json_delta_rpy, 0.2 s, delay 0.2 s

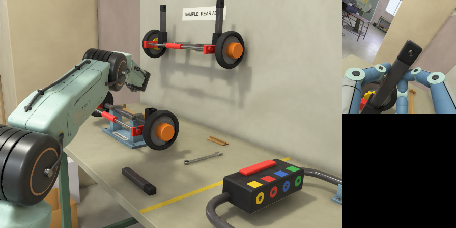R 459 721 243, -7 100 -1, 100 7 0, 16, tips 0 -23 146, 6 11 141, -6 11 141. Base. Camera -113 -547 422, 57 78 -25, 81 -58 2

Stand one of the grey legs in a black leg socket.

{"arm": {"position": {"x": -0.7, "y": -0.1, "z": -10.3}, "grip": 0.23, "index": {"index_x": -1.0, "index_y": -0.8, "index_z": -0.5}}}
